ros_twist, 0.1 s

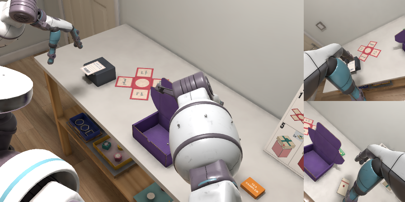R 581 -381 285, 0 0 -100, 100 0 0, 119, tips 21 -14 152, 30 130 154, 6 130 155. L 594 233 319, 0 0 -100, -100 0 0, 119, tips 21 14 152, 30 -130 154, 6 -130 154. Base. Camera -129 -713 1034, 62 45 -64, 59 -81 0

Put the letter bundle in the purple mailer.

right_twist: {linear: {x: 0.000, y: 0.000, z: 0.000}, angular: {x: 0.00, y: 0.00, z: 0.00}}
right_gripper: {position: 0.119}
right_thumb: {thumb_x: 0.000, thumb_y: 0.000, thumb_z: 0.000}
right_index: {index_x: 0.000, index_y: 0.000, index_z: 0.000}
right_middle: {middle_x: 0.000, middle_y: 0.000, middle_z: 0.000}
left_twist: {linear: {x: 0.000, y: 0.000, z: 0.000}, angular: {x: 0.00, y: 0.00, z: 0.00}}
left_gripper: {position: 0.119}
left_thumb: {thumb_x: 0.000, thumb_y: 0.000, thumb_z: 0.000}
left_index: {index_x: 0.000, index_y: 0.000, index_z: 0.000}
left_middle: {middle_x: 0.000, middle_y: 0.000, middle_z: 0.000}
cmd_vel: {linear: {x: 0.012, y: -0.099}, angular: {z: 0.15}}
